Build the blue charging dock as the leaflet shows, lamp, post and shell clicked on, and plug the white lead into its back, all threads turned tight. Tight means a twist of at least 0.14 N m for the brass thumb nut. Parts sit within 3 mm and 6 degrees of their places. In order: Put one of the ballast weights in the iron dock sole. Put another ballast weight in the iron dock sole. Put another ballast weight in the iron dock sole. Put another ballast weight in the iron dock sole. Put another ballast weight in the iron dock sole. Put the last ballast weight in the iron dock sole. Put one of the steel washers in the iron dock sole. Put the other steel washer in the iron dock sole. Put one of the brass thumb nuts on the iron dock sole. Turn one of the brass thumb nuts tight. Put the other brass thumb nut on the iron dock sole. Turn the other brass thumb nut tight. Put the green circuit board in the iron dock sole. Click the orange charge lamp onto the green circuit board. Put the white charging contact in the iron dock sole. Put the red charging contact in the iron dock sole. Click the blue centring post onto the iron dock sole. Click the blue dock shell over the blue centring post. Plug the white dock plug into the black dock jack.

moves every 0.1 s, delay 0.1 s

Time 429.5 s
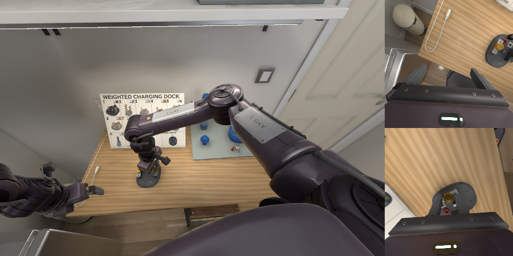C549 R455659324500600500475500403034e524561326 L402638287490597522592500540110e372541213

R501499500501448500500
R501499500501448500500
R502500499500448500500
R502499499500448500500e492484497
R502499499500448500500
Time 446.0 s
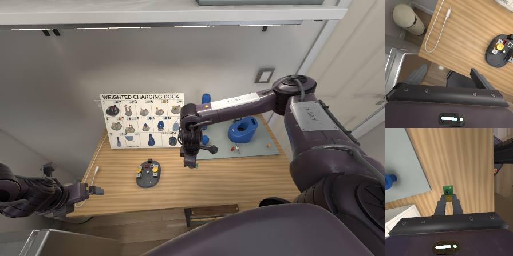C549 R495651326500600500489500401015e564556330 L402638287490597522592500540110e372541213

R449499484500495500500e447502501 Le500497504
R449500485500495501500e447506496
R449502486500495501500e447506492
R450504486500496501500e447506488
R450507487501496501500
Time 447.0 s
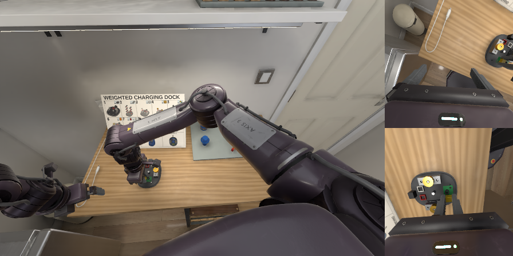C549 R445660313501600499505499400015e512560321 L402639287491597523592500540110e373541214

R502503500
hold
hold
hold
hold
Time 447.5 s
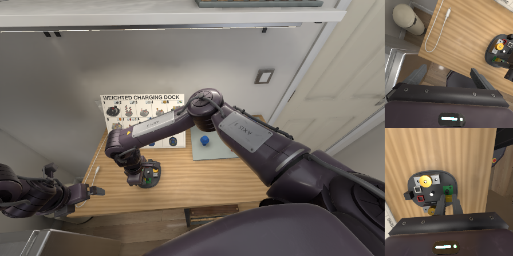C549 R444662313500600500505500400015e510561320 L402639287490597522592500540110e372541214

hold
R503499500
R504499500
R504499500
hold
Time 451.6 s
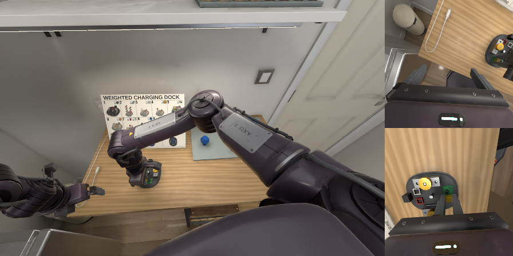C549 R445664313500600499506499400015e511563320 L402639287491597523592500540110e373541214

R501503500
R501505499
R501505499
hold
R501499500
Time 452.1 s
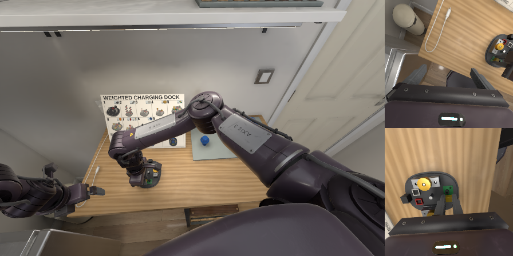C549 R444666313500600499505499400015e511564320 L402639287490597523592500540110e372541214

R501499499
hold
hold
hold
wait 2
R502500499
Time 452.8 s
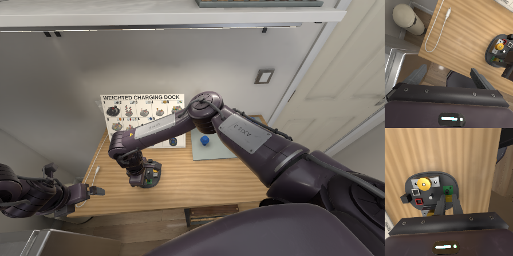C549 R444666313500600499505499400015e511563320 L402639287490597523592500540110e372541214

R502502499
R502502500
hold
hold
R502500500500500500510
R502500500500500500508
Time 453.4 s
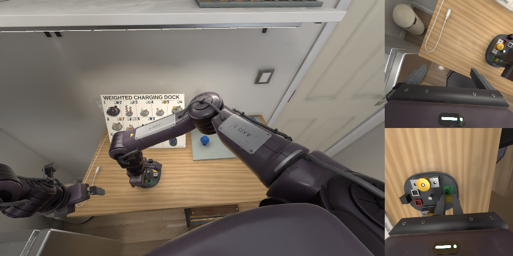C549 R445666313500600499505499400015e511564320 L402639287490597523592500540110e372541214

hold
hold
hold
hold
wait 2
R501491499
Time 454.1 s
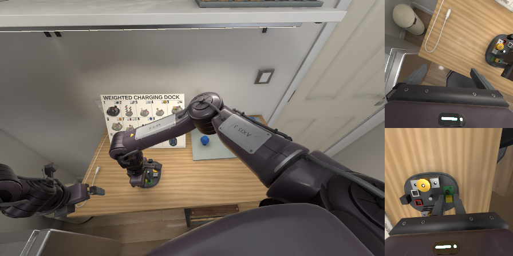C549 R445666313500600499505499400023e511564320 L402639287490597523592500540110e372541214

R501482499
R502478500
R504478500
R513477503
R526477507
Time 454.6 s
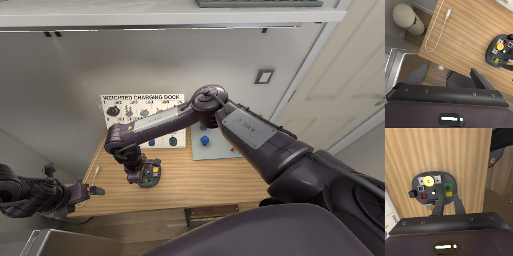C549 R446657313500600499505499400023e513559321 L402639287491597523592500540110e373541214

R538483510
R547491513e541491516
R551496514e545491513
R551497514e545493511
R550499513e545495507
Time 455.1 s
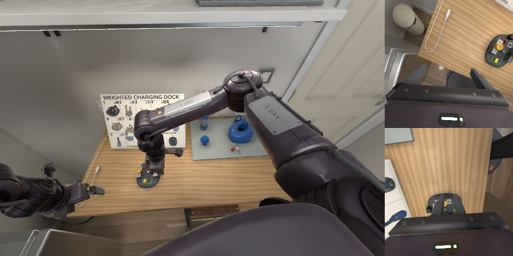C549 R468650320499600499505499400023e534553330 L402639287490597523592500540110e372542214

R549500514e546497504
R550500514e547497500
R551500514e548496497
R550500514e545497493
R550501514e545497490
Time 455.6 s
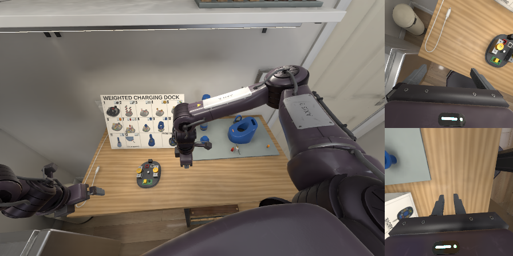C549 R496650328499600499505499400023e561551331 L402639287491597522592500540110e372542214

R550501514e544497487
R550499515e542496484
R550500514e539497482
R549500514500500500503
R549500514
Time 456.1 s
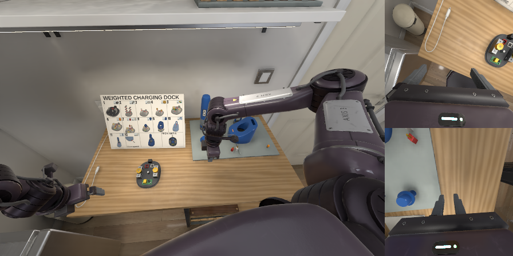C549 R523651337499600499505499400023e586549322 L402639287490597522592500540110e372542214

R550500513
R551499513
R550499513
R549499513
R549498514
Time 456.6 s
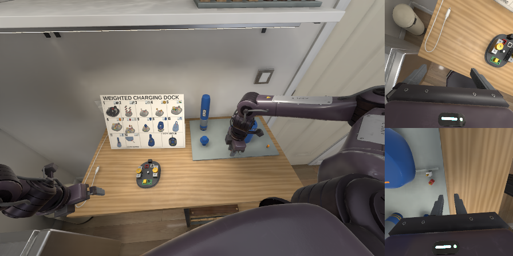C549 R550651345499600499506499400026e604551307 L402639287490597522592500540110e371542214

R549498514
R549499513
R549500513
R549500514501499499500
R548500515
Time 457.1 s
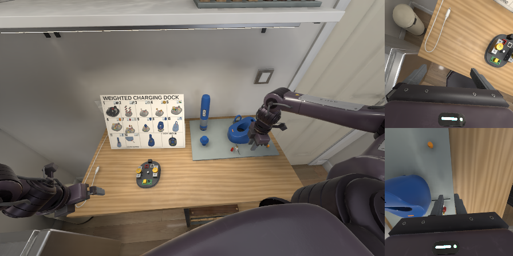C549 R578651353499600499506499400026e613553296 L402639287490597522592500540110e371542214

R548501515
R548503514
R545507513
R534511511500499500500
R521514506
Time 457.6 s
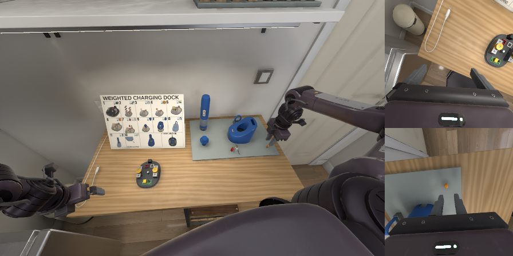C549 R604654361499600499507499400026e614554294 L402639287490597522592500540110e371542214

R509512502501500499500
R502508499
hold
hold
hold
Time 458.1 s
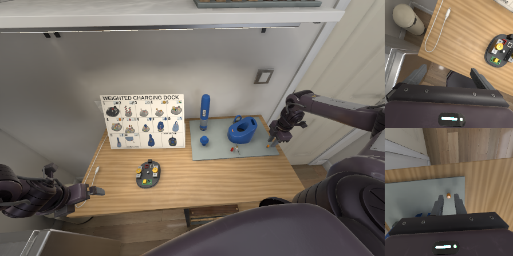C549 R608659362500600499507499400026e612555297 L402639287490597522592500540110e371542214

hold
hold
R499499499
R497499498
R497498498
hold
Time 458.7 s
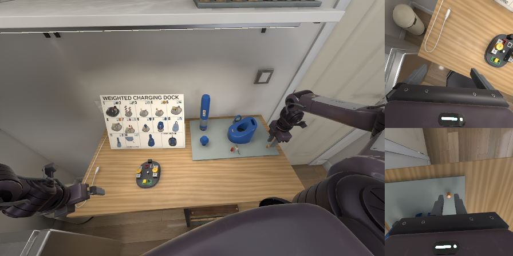C549 R607659362500600500507500400026e612555297 L402639287490597522592500540110e371542214

hold
R499501499
R499508499
R500514499
R500513499
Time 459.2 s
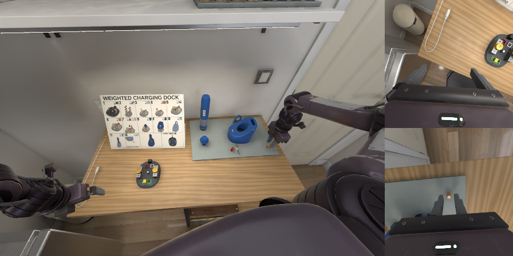C549 R607661363500600500507500400026e612555298 L402639287490597522592500540110e371542214

R499510498501499500500
R500505498
hold
hold
R499499498500500500474
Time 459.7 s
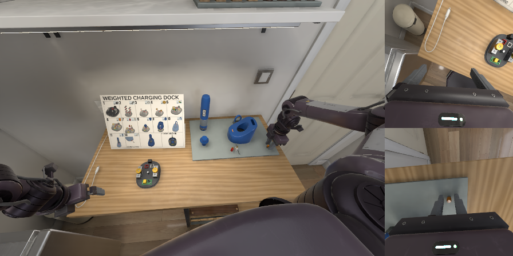C549 R607665363500600500508500400026e611556299 L402639287490597522592500540110e371542214

hold
hold
hold
hold
hold
hold
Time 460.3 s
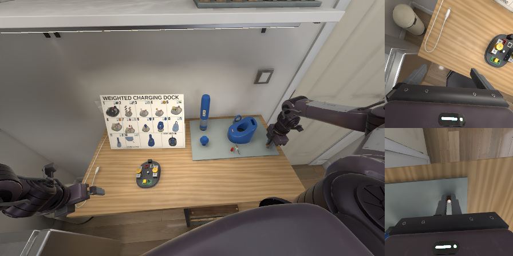C549 R607665362500600500508500400011e611556299 L402639287490597522592500540110e371542214

hold
R500493499
R498486498
R488478494
R476473490
R464477485500501500500
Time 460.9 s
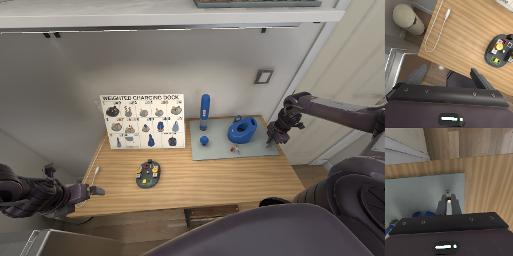C549 R603658361500600500508500400011e612555296 L401639287490597522592500540110e371542214

R455485481
R451491480
R449494480
R449496480
R449497481e490496517 Le501500502
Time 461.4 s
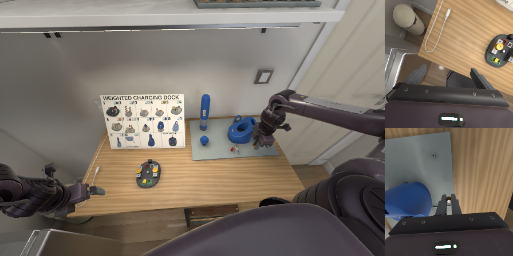C549 R578652351500600500507500400011e615554293 L402639287490597522592500540110e371542214

R449498482500501500500
R449499484500501500500
R449502483
R448501485
R448501484
